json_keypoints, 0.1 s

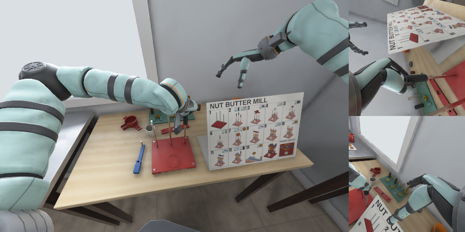R 580 -67 1183, -24 31 -92, 74 67 3, 81, tips 13 -10 103, 18 89 104, 3 90 105. L 502 74 1057, 37 31 -87, -67 74 -2, 4, tips 13 -28 104, 13 -50 105, 5 -38 53. Base. Head 14 35. Camera 147 21 1373, 72 20 -67, 24 -97 -3
{"right": {"points": [608.8, -103.6, 1293.6, 542.9, -100.4, 1181.5, 617.7, -33.1, 1184.6], "thumb": [12.7, -10.4, 103.3], "index": [17.8, 89.0, 104.3], "middle": [3.4, 89.7, 105.3]}, "left": {"points": [457.0, 37.1, 1161.5, 493.9, 83.1, 1056.4, 509.7, 65.6, 1056.9], "thumb": [13.3, -27.6, 104.2], "index": [13.1, -50.0, 105.0], "middle": [5.2, -37.7, 52.7]}, "base": [0.0, 0.0, 0.000], "head": [0.245, 0.608]}

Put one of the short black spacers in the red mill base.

{"right": {"points": [609.8, -103.6, 1293.3, 543.8, -100.5, 1181.2, 618.6, -33.2, 1184.2], "thumb": [12.6, -10.3, 103.3], "middle": [3.4, 89.6, 105.3]}, "left": {"points": [457.7, 36.8, 1115.9, 495.8, 81.5, 1010.8, 509.2, 66.6, 1011.2], "thumb": [14.3, -43.3, 98.0], "index": [16.2, -34.0, 97.9], "middle": [5.2, -37.8, 52.6]}, "base": [-0.1, 0.1, 0.000], "head": [0.247, 0.609]}
